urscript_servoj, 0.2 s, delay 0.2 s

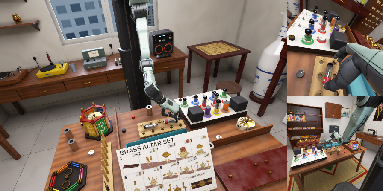R joints 31 26 69 33 -91 -66, 593 -174 99, -16 6 -98, 76 65 -8, 87, tips 20 2 149, 31 110 150, 8 107 150, -13 48 79. Torso joints 718. Base. Camera 1174 -711 818, -71 42 -56, 56 82 -10
servoj([0.5356, 0.4532, 1.2085, 0.5736, -1.5966, -1.1513])
rq_move(61)
set_thumb([0.020, 0.002, 0.149])
set_index([0.031, 0.110, 0.150])
set_middle([0.008, 0.107, 0.150])
set_ring([-0.013, 0.048, 0.079])
set_torso([0.718])
set_base([0.000, 0.000, 0.0000])

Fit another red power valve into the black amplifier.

servoj([0.4545, 0.3510, 1.4080, 0.3606, -1.4927, -0.8522])
rq_move(131)
set_thumb([0.020, 0.019, 0.149])
set_index([0.031, 0.092, 0.150])
set_middle([0.008, 0.090, 0.150])
set_ring([-0.013, 0.048, 0.078])
set_base([0.000, 0.000, -0.0003])
